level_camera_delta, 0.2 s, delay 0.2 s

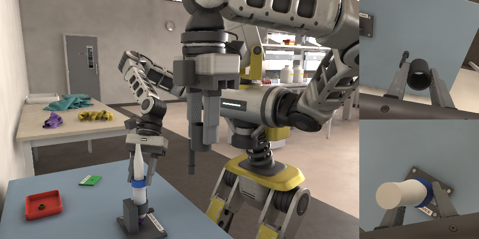R -108 302 649, -15 87 -48, -95 0 30, 41. L 36 104 396, 0 100 0, 49 0 -87, 32. Base. Camera 1208, 0 20 98, 100 0 0

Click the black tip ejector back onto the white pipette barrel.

R500500497500597500487 L500500500500500500486 B500500500
